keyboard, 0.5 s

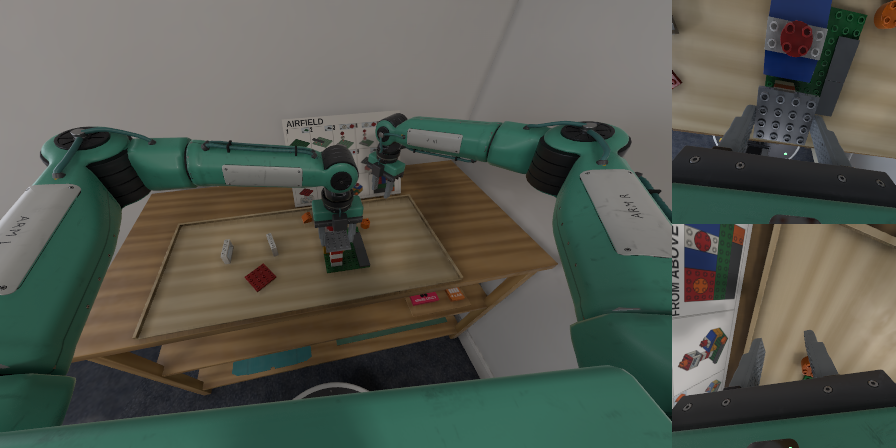R 153 477 609, 0 100 0, 63 0 -77, 46. L 2 451 374, -1 100 0, 99 1 17, 63. Base. Camera 571, 0 73 69, 100 0 0

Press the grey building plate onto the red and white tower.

R> a1 L> a2 f1 x11
